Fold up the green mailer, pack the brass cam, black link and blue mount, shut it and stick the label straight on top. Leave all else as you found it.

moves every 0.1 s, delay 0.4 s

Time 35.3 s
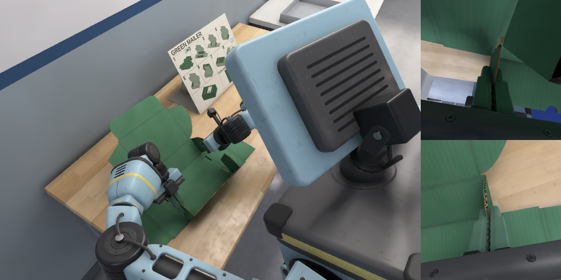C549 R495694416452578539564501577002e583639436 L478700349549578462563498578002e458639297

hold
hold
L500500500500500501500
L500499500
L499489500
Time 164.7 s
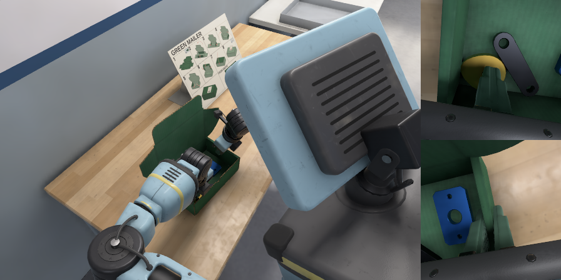C549 R510700412473594522565501576009e595644428 L487705366497599512566493575000e457633292

L499507501
L498507505
L497507508
L497507508
L497507508
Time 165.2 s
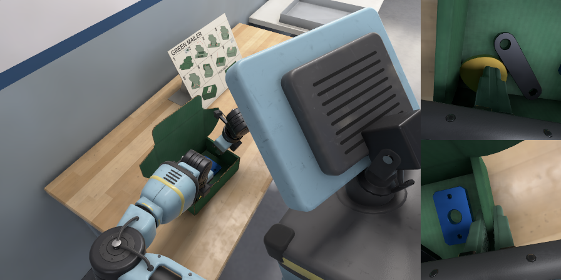C549 R510700412474594522565501576009e595644428 L487707366497599512566493575000e458634293

L497507508
L497507508
L497507508
L497507507
Le502500504
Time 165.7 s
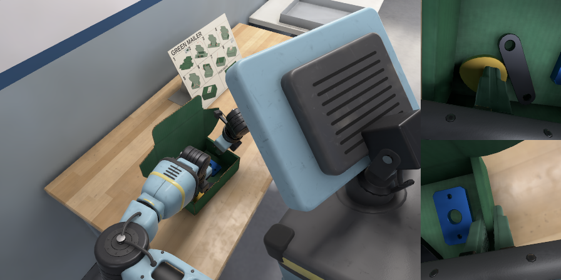C549 R510700412474594522565501576009e595644428 L486707371497599512566493575000e459634296

hold
hold
hold
L499499500
L499493500
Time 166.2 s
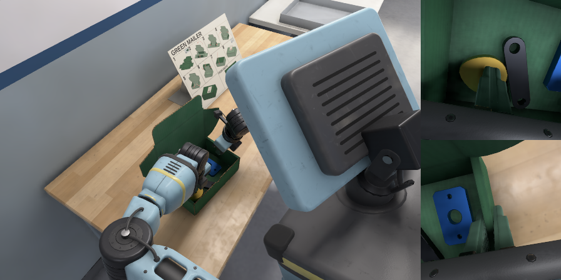C549 R510700412474594522565500576009e595644428 L485707373497599512566493575000e460634297

R499500496 L499491498
R498500492 L498493493
R497500487 L496495488
R496500485 L495495485
R495500484e490498497 L495495485
R496500485 L495495486500501500500
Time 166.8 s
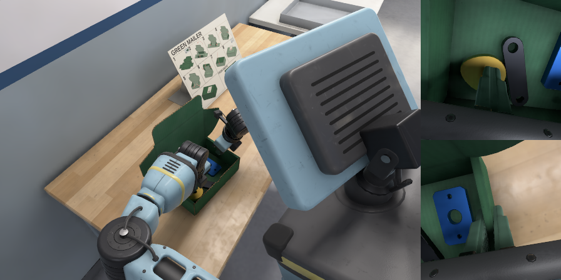C549 R510700411474594522565500576009e594644428 L485705372497599512566493575000e459632296

R498500490500500500500
L500500498
hold
hold
R500500501500500500531
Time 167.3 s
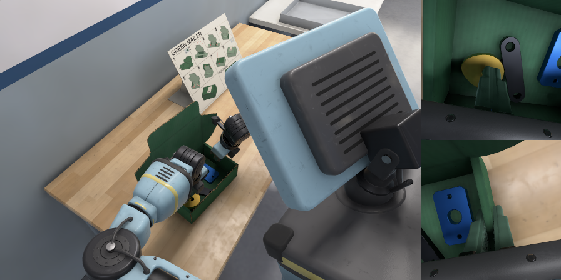C549 R507700403474594523566500575009e589644426 L482702365497599513567493574000e456631289

hold
L500500500
R500500500
hold
hold
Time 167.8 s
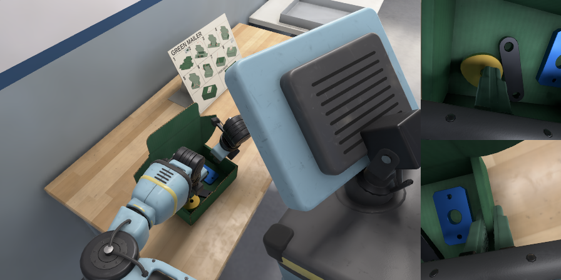C549 R507700403474594523566500575023e589644426 L483702365497599512567493574000e456631289

R500499500
R500494500
R500490500
R500492500
hold
hold
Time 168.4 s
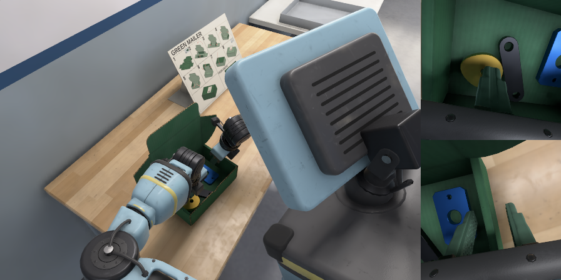C549 R507700403474594522566500575040e589643426 L483702365497599512567493574000e456631289

hold
R500497500e501503499 L500497500
R500489501500500501500e504508496 L499489501e501508496
R499481501e505507492 L499480501500500501500e504511494
R499474501e504501489 L499474500501500501500e507505493
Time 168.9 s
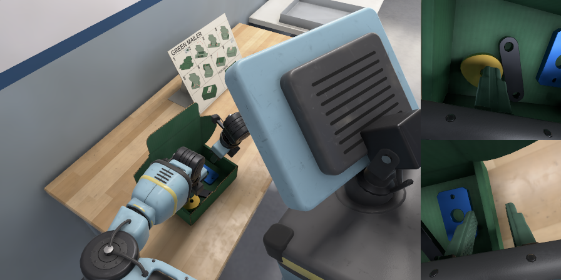C549 R507697403474594522566500575040e589643426 L483702365497599512567493574000e456631289

R500470500501501501500e504496488 L500469501e509499494
R501473500e504492488 L500473500e510495496
R500478500e504490488 L500478501500500501500e511492497
R500481500e504490487 L500481501e512492497
R501482500e504491486 L501481500500500500500e514494496
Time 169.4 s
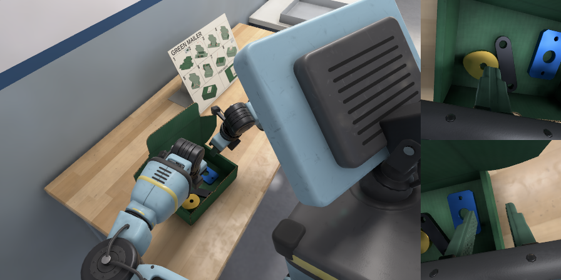C549 R507685404472593523566501575040e591644422 L482689365496599513567493574000e458632286

R501486499500500499500e505494483 L501485499500500499500e517498496
R502494499499500499500e505496480 L501493499499500499500e520500496
R502503498498500498500e505505483 L502503499499500499500e518507498
R501507499e501508491 L502507499499500499500e509510499
Re500507498
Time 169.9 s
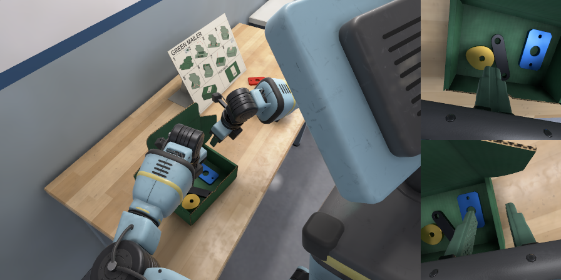C549 R507673403472593523566501575040e593638414 L482678365496599513567493574000e466629284

R499496501
hold
R499498499501498500500 L499498499500501500540
R490487489502487501500 L493489495503511501500
R479473477504474503500 L487478491507522502500
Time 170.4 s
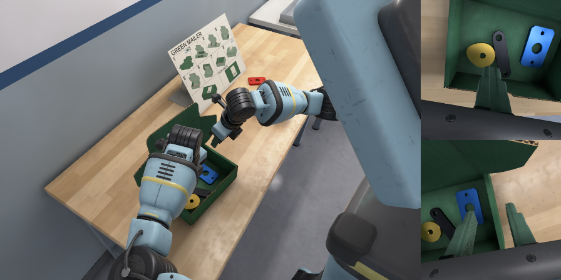C549 R507675403474594522566501575040e594640410 L482679365497599512567493574000e470631283

R474466470505468504500 L484473487508528502500
R475467468505467503500 L483473486508529502500
R476467470505467503500 L484473487508529502500
R476467470505467503500 L485473488508529502500
R475467469505467503500 L484473487508529502500
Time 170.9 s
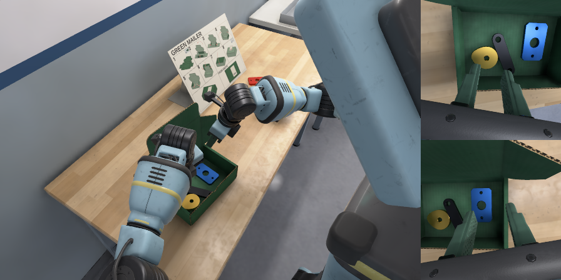C549 R500665395464592517537498593040e589636409 L478672361499598520585490552040e466628275

R476467469505467503500 L484473486508529502500
R476468469504467503500 L485473486508529502500
R476468471504468503500 L485473487508529502500
R471472481504471503500 L483477489507528502500
R466476492504475502500 L481481491507526502500
